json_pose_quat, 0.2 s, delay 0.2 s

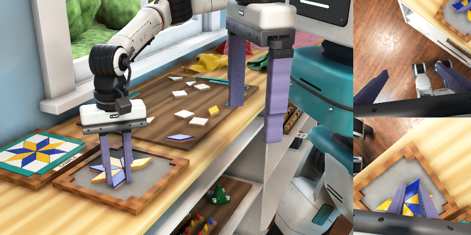R 535 -69 30, 0 0 -100, 100 4 0, 30. L 340 180 252, 0 0 -100, 0 -100 0, 128. Base. Camera 571 701 485, -20 -90 -39, -97 22 -2
{"right": {"position": [0.535, -0.069, 0.030], "rotation": [0.001, 0.691, 0.723, 0.002], "gripper": 0.030}, "left": {"position": [0.340, 0.180, 0.252], "rotation": [0.000, 1.000, 0.000, 0.000], "gripper": 0.128}, "base": [0.000, 0.000, 0.000]}

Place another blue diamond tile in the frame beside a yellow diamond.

{"right": {"gripper": 0.045}}
